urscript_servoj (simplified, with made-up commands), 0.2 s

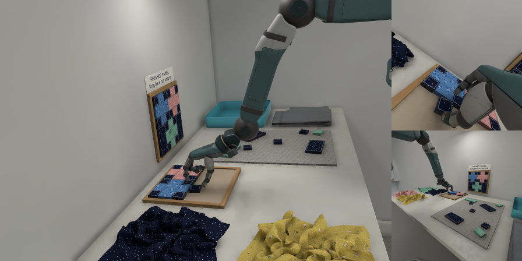R joints 14 75 85 -34 11, 706 -137 41, 31 4 -95, 89 -37 27, 26, tips 15 18 124, 15 75 126, 7 43 74. Torso joints 796. Base. Camera 685 837 518, 0 -95 -30, -99 3 -10
servoj([0.2402, 1.3172, 1.4870, -0.5956, 0.1863])
rq_move(185)
set_thumb([0.015, 0.018, 0.124])
set_index([0.015, 0.075, 0.126])
set_middle([0.007, 0.043, 0.074])
set_torso([0.796])
set_base([0.000, 0.000, 0.0000])

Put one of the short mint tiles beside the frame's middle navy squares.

servoj([0.2676, 1.2791, 1.5298, -0.5965, 0.2005])
rq_move(170)
set_thumb([0.015, 0.012, 0.124])
set_index([0.015, 0.081, 0.126])
set_base([0.000, 0.000, -0.0004])
